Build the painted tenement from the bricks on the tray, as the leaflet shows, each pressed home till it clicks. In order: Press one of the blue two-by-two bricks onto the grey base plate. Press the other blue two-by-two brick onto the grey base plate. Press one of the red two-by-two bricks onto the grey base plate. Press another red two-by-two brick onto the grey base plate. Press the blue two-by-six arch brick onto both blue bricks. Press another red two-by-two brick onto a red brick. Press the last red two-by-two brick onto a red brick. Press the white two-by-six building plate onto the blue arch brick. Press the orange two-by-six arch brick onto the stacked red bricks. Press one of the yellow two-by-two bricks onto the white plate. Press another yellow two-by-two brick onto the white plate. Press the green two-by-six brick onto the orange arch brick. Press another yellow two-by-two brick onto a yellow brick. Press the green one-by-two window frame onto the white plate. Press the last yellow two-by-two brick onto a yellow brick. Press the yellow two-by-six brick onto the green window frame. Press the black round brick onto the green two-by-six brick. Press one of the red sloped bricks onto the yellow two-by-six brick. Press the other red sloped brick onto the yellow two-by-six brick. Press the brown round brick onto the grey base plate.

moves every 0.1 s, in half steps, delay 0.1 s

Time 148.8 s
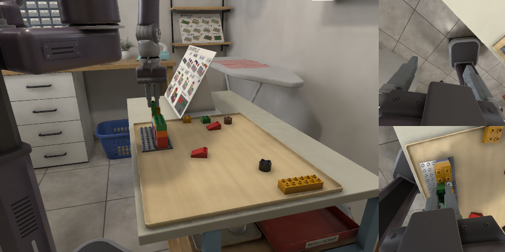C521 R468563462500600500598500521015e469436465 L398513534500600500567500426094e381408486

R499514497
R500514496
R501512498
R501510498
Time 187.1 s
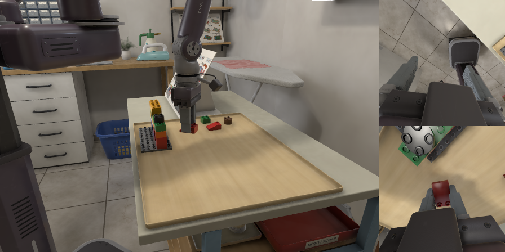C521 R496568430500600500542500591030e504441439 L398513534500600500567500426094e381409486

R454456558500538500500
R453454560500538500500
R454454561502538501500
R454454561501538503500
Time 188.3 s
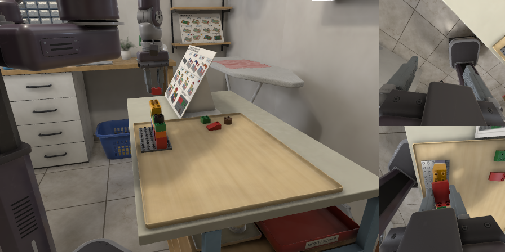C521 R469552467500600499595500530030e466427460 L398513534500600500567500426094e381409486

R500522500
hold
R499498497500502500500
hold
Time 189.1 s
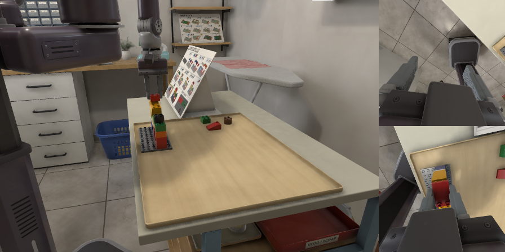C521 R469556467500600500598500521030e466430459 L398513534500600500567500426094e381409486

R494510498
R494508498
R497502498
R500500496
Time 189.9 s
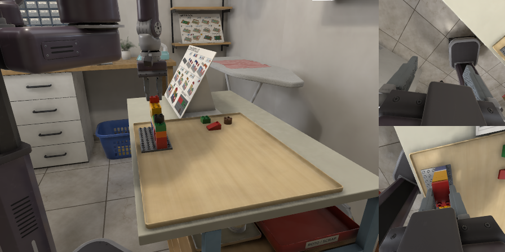C521 R468558467500600500598500521030e466431458 L398513534500600500567500426094e381409486

R496500502
R494500498
R494502494
R498502492
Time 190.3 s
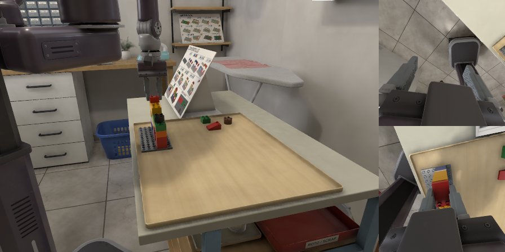C521 R468558468500600500598500522030e465431459 L398513534500600500567500426094e381409486

R503502492
R503508495
R501516498
R500522500
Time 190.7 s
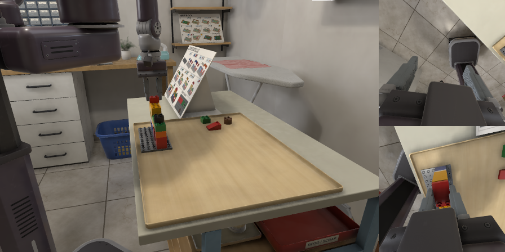C521 R468558467500600500598500522030e465432458 L398513534500600500567500426094e381409486

R500520500
R501520498
hold
R501510498
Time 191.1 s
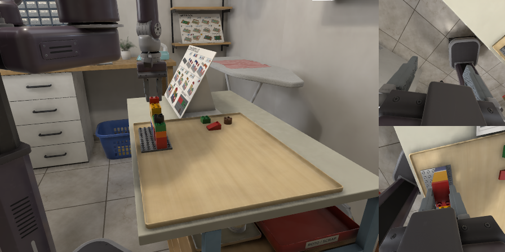C521 R468559467500600501598500522030e465432458 L398513534500600500567500426094e381409487

R501502498500500500510
R501500498500500500508
hold
hold
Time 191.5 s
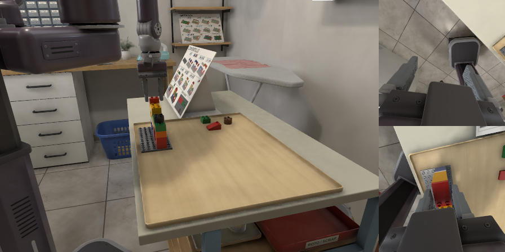C521 R468559467500600500598500522038e465432457 L398513534500600500567500426094e381409486

hold
hold
hold
hold
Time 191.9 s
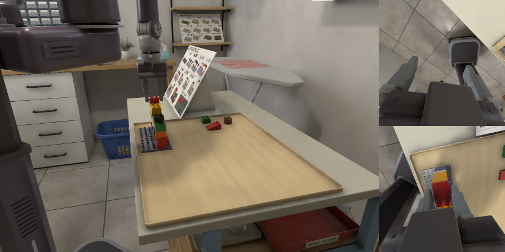C521 R468559467500600500598500522038e465432458 L398513534500600500567500426094e381409486

R500478500500508500500
R500456500500514500500e501456506 Le500502500
R501442498500524500500
R506444499500532500507
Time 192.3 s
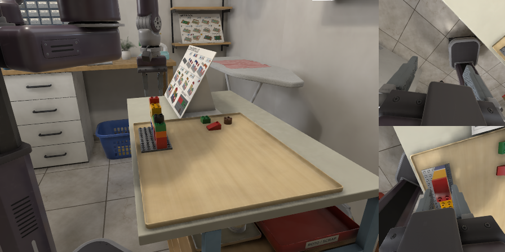C521 R468551467500600500599500512038e465425457 L398513534500600500567500426094e380409486

R522460499500534500500
R539478498498532499500
R552498497498532499500
R556516497498534499500
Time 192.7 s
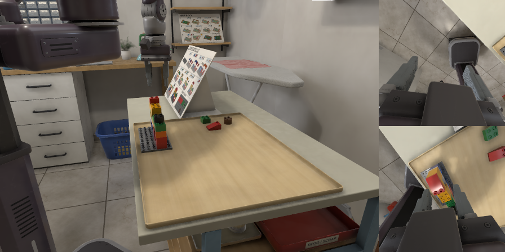C521 R476546468500600500599500488045e471420456 L398513534500600500567500426094e380409486

R559526500500538500500
R558532499500538500500
R556536497501536498500
R555538499501536498500
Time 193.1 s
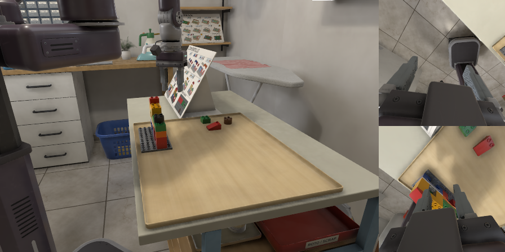C521 R487552468499600500593501464045e479425456 L398513534500600500567500426094e380409486

R554536501501538498500
R555536499500538500500
R555536499500536500500
R555538499501536498500
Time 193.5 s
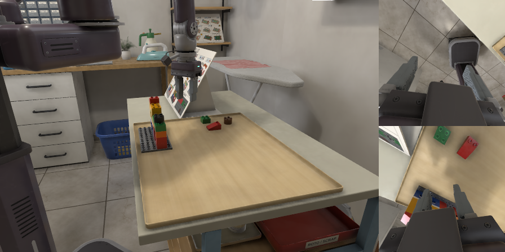C521 R499560468499600500580501440045e489433456 L398513534500600500567500426094e380409486

R554538501499536497500
R554538501499538497500
R552536500501538498500
R550536499501536498500
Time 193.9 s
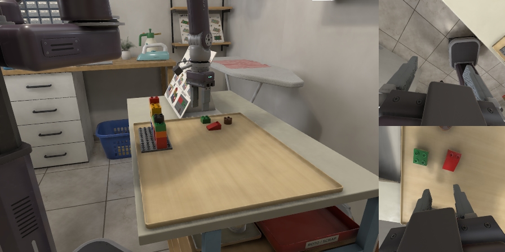C521 R510568468500600500561500420045e497442455 L398513534500600500567500426094e380409486

R545534500500536500500
R538530500501536498500
R529526499501538498500
R519522500501538498500
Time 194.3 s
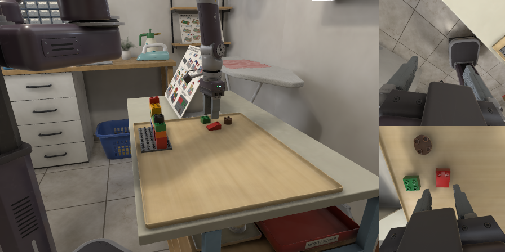C521 R520576468499600500537500407045e503451453 L398513534500600500567500426094e380409486

R512514500500528500500
hold
hold
R498498499501500498500
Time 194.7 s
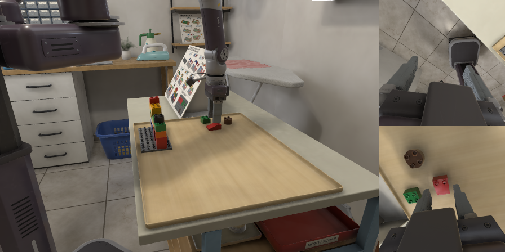C521 R522578468499600500521500402045e505455453 L398513534500600500567500426094e380409486

hold
hold
R498518499
R498534499
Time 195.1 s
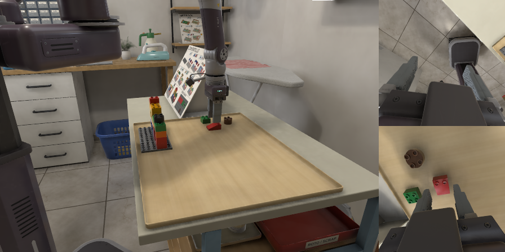C521 R522579469500600500521500402045e505455453 L398513534500600500567500426094e380409486

R498536499
R498526499
R498514499
hold
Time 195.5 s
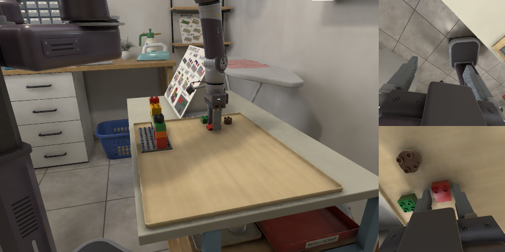C521 R522586469500600500521500402045e505462453 L398513534500600500567500426094e380409486

hold
R499498497498500499473
hold
R498498499
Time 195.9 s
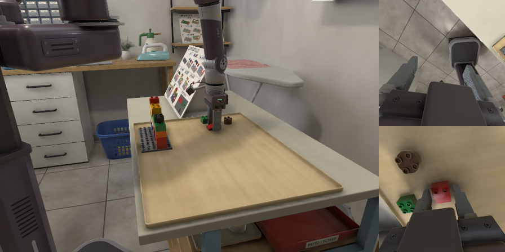C521 R522586468500600499521499402045e505463454 L398513534500600500567500426094e380409486

hold
hold
hold
R498494499
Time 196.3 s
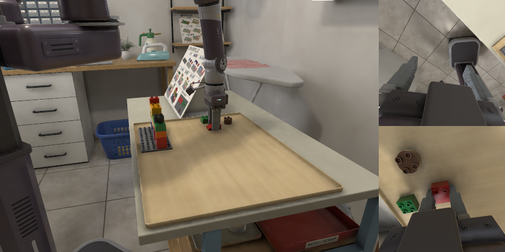C521 R522586468500600499521499402031e505462454 L398513534500600500567500426094e380409486

R497474498500498500500
R494454498502494501500
R486448496502482501500
R476454492500470500500
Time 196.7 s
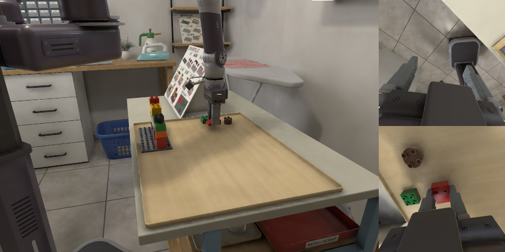C521 R520579468500600500527500404031e504455453 L398513534500600500567500426094e380409486

R469458490500464500500
R463460488499464502500
R460462489499464502500
R456466487500464500500
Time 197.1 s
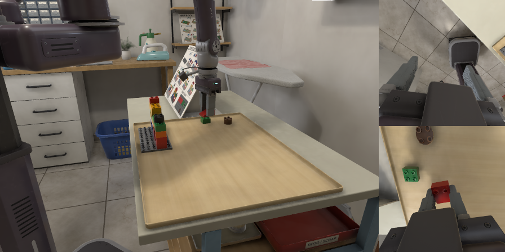C521 R514571467500600500549500413031e501448453 L398513534500600500567500426094e380409486

R454468487500464500500
R454470487499466502500
R455472486499466502500
R455472486500464500500
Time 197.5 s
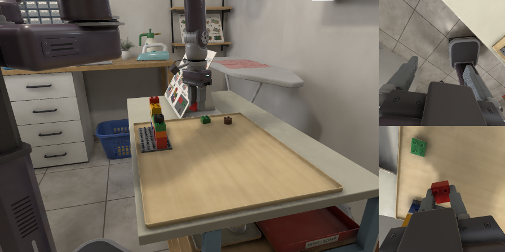C521 R504564464500600500572500431031e495438454 L398513534500600500567500426094e380409486

R455472486500464500500
R452474486499464502500
R452474486499464502500
R453474485500464500500
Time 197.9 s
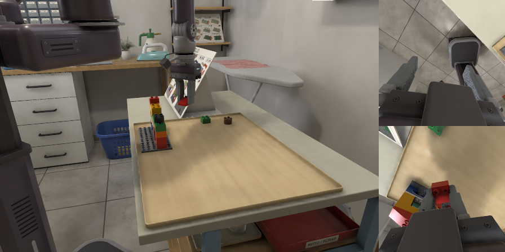C521 R494558461500600500588500452031e488432454 L398513534500600500567500426094e380409486

R451474483500464500500
R453474485500466500500
R451474483500466500500
R453476485500464500500e469478509 Le500502500
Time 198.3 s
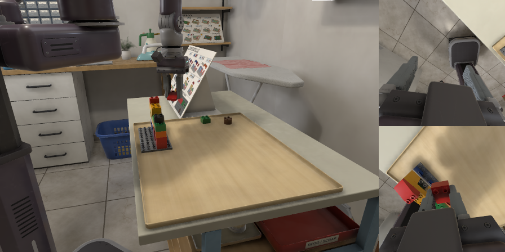C521 R485554459500600500596500474031e483427454 L398513534500600500567500426094e381409486

R455480486500464500500
R456484487499464502500
R461490487499464502500
R467496489500466500500
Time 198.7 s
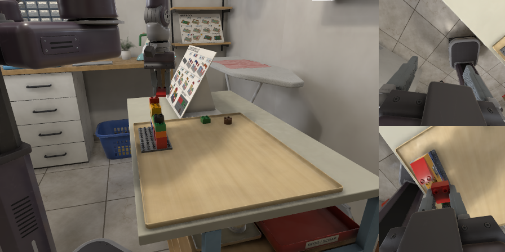C521 R475550456500600500600500504031e474422456 L398513534500600500567500426094e380409486

R476506490500470500500
R484514492500476500500
R492512497500486500500
hold
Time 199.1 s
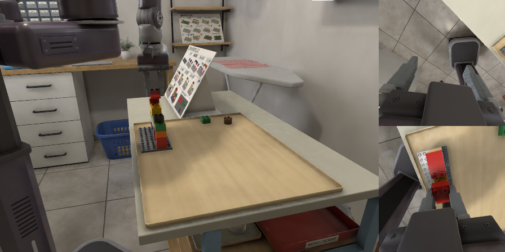C521 R471552455500600500598500520031e472424457 L398513534500600500567500426094e380409486

hold
hold
R499518497502500501500
R499536497
R501532498
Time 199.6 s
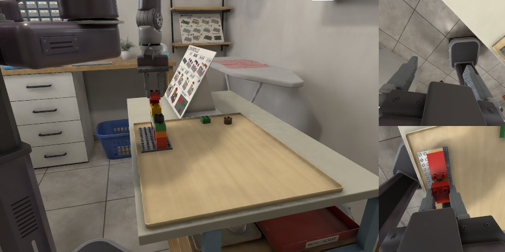C521 R471555455500600500598500521031e473429460 L398513534500600500567500426094e380409486

R499516502
hold
R495500497
R499500494
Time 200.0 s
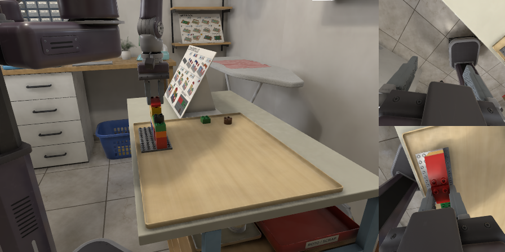C521 R471558455500600500598500521031e473431461 L398513534500600500567500426094e380409486

R503500495
R506500499
R503500502
R501500503
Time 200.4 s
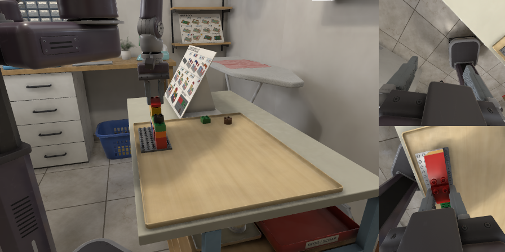C521 R471558455500600500598500521031e474431461 L398513534500600500567500426094e380409486

R496500502
R494500498
R493500496
R500498493
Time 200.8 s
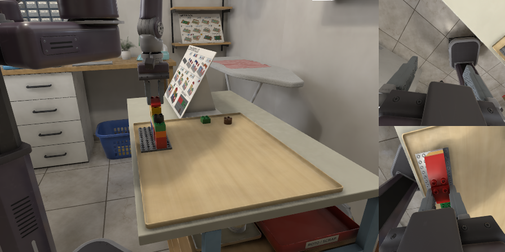C521 R470558456500600500598500521031e473431461 L398513534500600500567500426094e380409486

R504500493
R504506498
R500514500
R499518502
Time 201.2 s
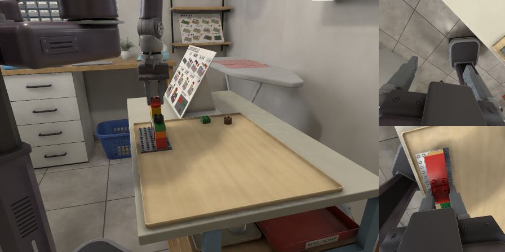C521 R471558455500600500598500521031e474432461 L398513534500600500567500426094e380409486

R499520502
hold
hold
R502506501
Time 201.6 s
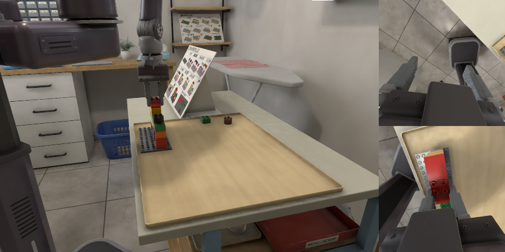C521 R471559455500600500598500521031e474433462 L398513534500600500567500426094e381409486

R500496500502498501510
R500494500500500500508
R498496499500500500500
hold
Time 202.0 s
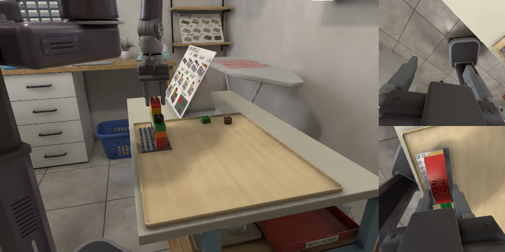C521 R471559456500600500598500521039e473432462 L398513534500600500567500426094e380409486

R499498497
hold
hold
hold
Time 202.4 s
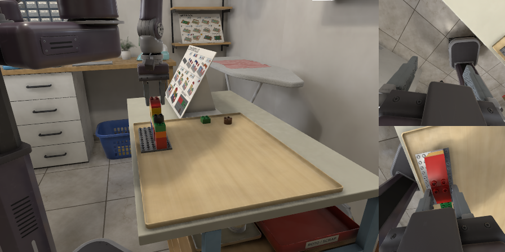C521 R471559455500600500598500522039e473432461 L398513534500600500567500426094e380409486

R499476497501504498500
R501450498501510498500
R508434503503522499500
R522434507503530499507
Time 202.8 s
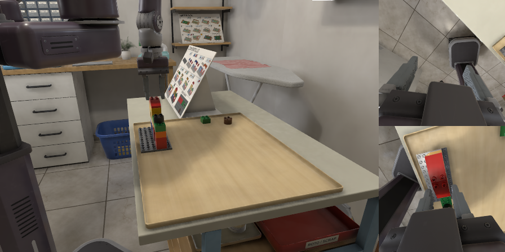C521 R471552456501600501599499517039e472427459 L398513534500600500567500426094e380409486

R548458518503534499500
R568492527503536499500
R578518530501536498500
R576530529501536498500
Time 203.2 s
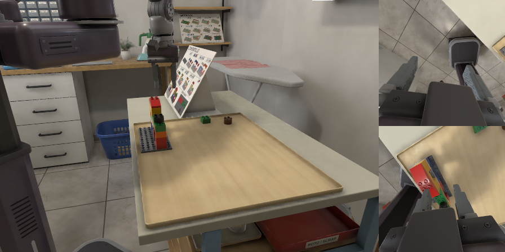C521 R484547461502600503599499488046e479420452 L398513534500600500567500426094e380409486

R575536528503536499500
R573538527504536498500
R573540527504536498500
R573540527504536498500
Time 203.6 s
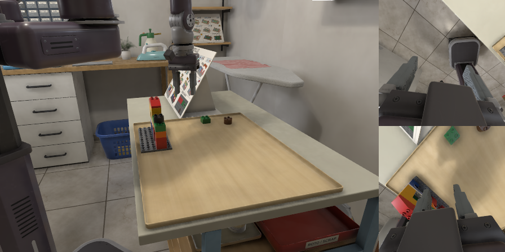C521 R500555467503600504593499463046e489429453 L398513534500600500567500426094e380409486

R575540528505536496500
R573542527505536496500
R573540527504534498500
R573538527506534499500
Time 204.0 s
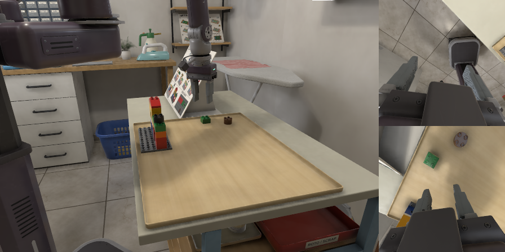C521 R515564473505600505580499441046e497440454 L398513534500600500567500426094e380409486

R575540528506536499500
R571542526504536498500
R562538525504536498500
R556536524504536498500
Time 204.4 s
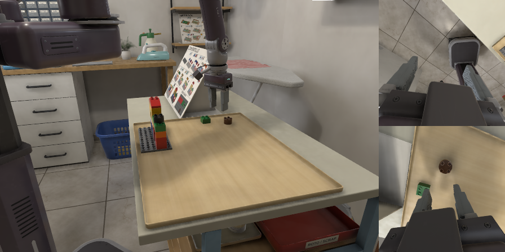C521 R530573479506600506562501422046e503453453 L398513534500600500567500426094e380409486

R543532515503536495500
R530526509502532494500
R514514504500520496500
hold
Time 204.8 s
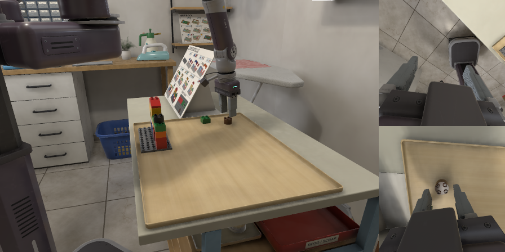C521 R537578481510599505544500410046e505461454 L398513534500600500567500426094e380409486

R498498499501502498500
hold
hold
R498508499
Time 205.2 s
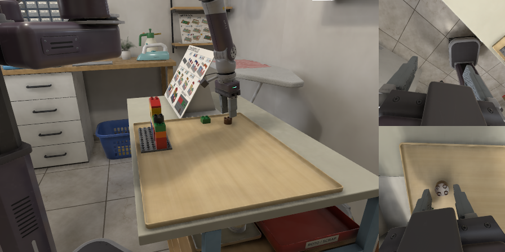C521 R537578481511599505543500410046e505461454 L398513534500600500567500426094e380409486

R497520501
R497524501
R498522499
R499512497
